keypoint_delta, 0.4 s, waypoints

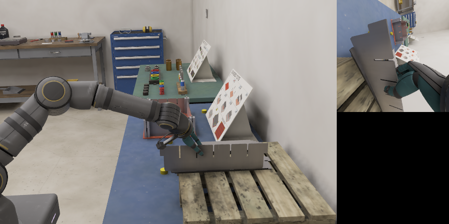R 87 490 1042, 57 82 -1, 1 0 100, 12, tips 13 27 104, 20 51 105, 5 51 105. Base. Camera 1444, -1 32 95, 100 3 0

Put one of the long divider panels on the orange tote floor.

R550499499483511508483511492t500504500i500496500m500495500 B500501500
